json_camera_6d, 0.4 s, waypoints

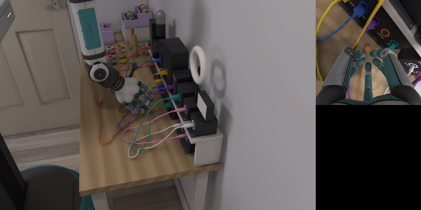R -46 -7 1061, 61 44 65, 16 74 -65, 23, tips 0 -20 146, 19 -6 146, 11 16 146, -12 16 146, -18 -6 146. Base. Camera 682, -2 -80 -60
{"arm": {"position": [-0.046, -0.007, 1.061], "rotation": [0.773, -0.504, -0.384, 0.158, 0.740, -0.653], "gripper": 0.023, "thumb": [0.000, -0.020, 0.146], "index": [0.019, -0.006, 0.146], "middle": [0.011, 0.016, 0.146], "ring": [-0.012, 0.016, 0.146], "little": [-0.018, -0.006, 0.146]}, "base": [0.000, 0.000, 0.000]}

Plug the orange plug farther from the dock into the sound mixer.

{"arm": {"position": [-0.060, -0.008, 1.056], "rotation": [0.796, -0.455, -0.400, 0.082, 0.735, -0.673], "gripper": 0.026, "thumb": [0.000, -0.021, 0.146], "index": [0.020, -0.007, 0.147], "middle": [0.012, 0.017, 0.147], "ring": [-0.012, 0.017, 0.146], "little": [-0.020, -0.006, 0.146]}, "base": [0.000, -0.001, 0.000]}
